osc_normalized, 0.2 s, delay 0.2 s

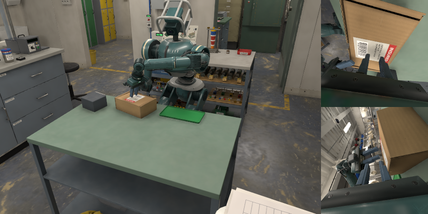R 438 -26 116, 75 66 2, 1 2 -100, 27. L 512 26 109, -1 -33 -94, 100 -1 -1, 28. Base. Camera 1467 1011 706, -69 -56 -45, -62 78 -3

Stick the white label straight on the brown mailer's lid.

[0.019, -0.249, 0.050, -0.002, 0.005, 0.001, 0.27, -0.033, 0.001, -0.076, 0.000, 0.000, 0.000, 0.49, 0.000, 0.000, 0.000]
